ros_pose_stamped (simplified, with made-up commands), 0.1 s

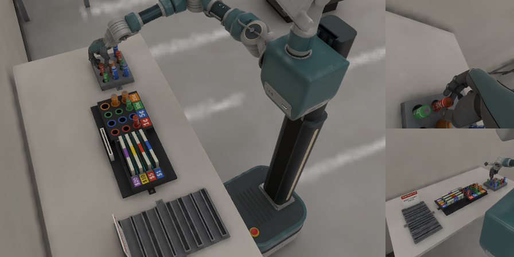R 489 -620 81, 0 0 -100, 65 -76 0, 19, tips 16 30 124, 24 65 125, 6 63 125, -10 41 66, -21 39 59. Base. Camera 784 588 1179, -32 -52 -79, -86 51 1
pose: {position: {x: 0.4890, y: -0.6203, z: 0.0810}, orientation: {x: 0.938, y: 0.346, z: 0.001, w: 0.002}}
gripper: {position: 0.0185}
thumb: {thumb_x: 0.0155, thumb_y: 0.0303, thumb_z: 0.1244}
index: {index_x: 0.0241, index_y: 0.0649, index_z: 0.1249}
middle: {middle_x: 0.0064, middle_y: 0.0628, middle_z: 0.1253}
ring: {ring_x: -0.0096, ring_y: 0.0406, ring_z: 0.0658}
little: {little_x: -0.0209, little_y: 0.0394, little_z: 0.0593}
base: {forward: 0.0000, left: 0.0000, turn_left: 0.000}

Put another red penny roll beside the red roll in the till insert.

pose: {position: {x: 0.4883, y: -0.6204, z: 0.0780}, orientation: {x: 0.938, y: 0.346, z: 0.001, w: 0.002}}
gripper: {position: 0.0113}
thumb: {thumb_x: 0.0145, thumb_y: 0.0337, thumb_z: 0.1243}
index: {index_x: 0.0241, index_y: 0.0609, index_z: 0.1249}
middle: {middle_x: 0.0065, middle_y: 0.0578, middle_z: 0.1253}
ring: {ring_x: -0.0097, ring_y: 0.0406, ring_z: 0.0652}
little: {little_x: -0.0214, little_y: 0.0397, little_z: 0.0593}
base: {forward: -0.0001, left: -0.0002, turn_left: 0.000}
